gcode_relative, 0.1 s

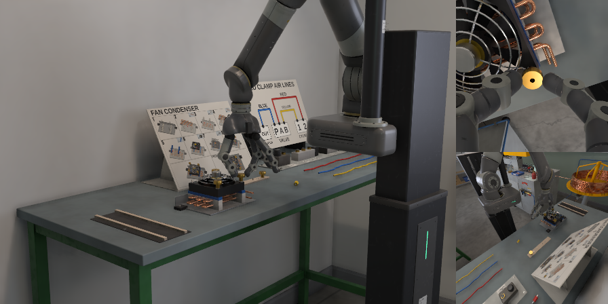R 305 281 107, 0 0 -100, -34 -94 0, 21, tips 0 -23 176, 30 113 166, 0 22 179, -30 105 171. Base. Camera -866 1416 466, 72 -67 -18, -68 -73 0

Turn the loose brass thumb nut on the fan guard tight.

G91 G1 X0.1 Y0.1 Z0.8 A0.0 B0.1 C2.0 S26.6
M100 (thumb) 0.0 -2.3 -0.9
M100 (middle) 0.0 1.6 -0.8
